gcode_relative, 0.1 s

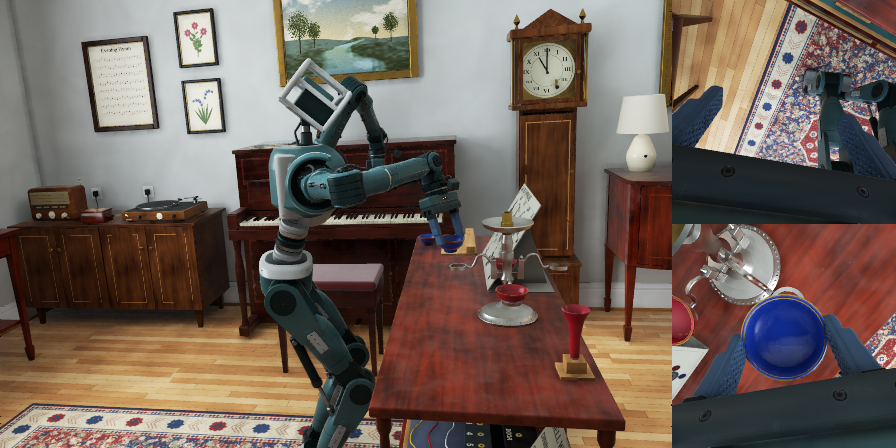R 400 -399 214, 21 -27 -94, -80 -60 0, 72. L 299 379 244, 0 -1 -100, -6 -100 1, 110. Base. Camera 50 -1879 592, 3 98 -21, 100 -4 -6

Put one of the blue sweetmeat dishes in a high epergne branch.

T1 G91 G1 X3.0 Y-6.4 Z-3.9 A0.0 B0.1 C2.4 S66.9
